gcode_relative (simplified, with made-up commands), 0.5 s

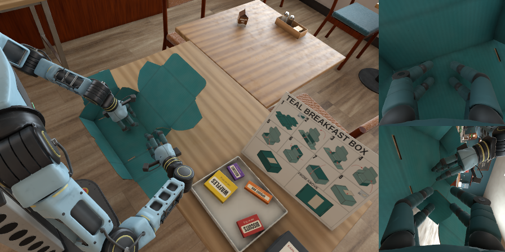R 419 -129 75, 10 96 -26, 3 25 97, 30, tips 19 -23 131, 19 23 131, -19 23 131, -19 -23 131. L 411 18 27, 45 -14 -88, -30 -95 0, 30, tips 18 23 131, 19 -23 131, -19 -23 131, -19 23 131. Base. Camera 122 -582 899, 44 41 -80, 78 -61 11

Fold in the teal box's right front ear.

T1 G91 G1 X-76.9 Y-82.0 Z-4.6 A0.0 B0.1 C0.3 S29.7
T2 G91 G1 X0.0 Y-0.4 Z0.0 A0.0 B0.0 C0.0 S29.2
T2 M100 (middle) 0.0 0.7 -1.1
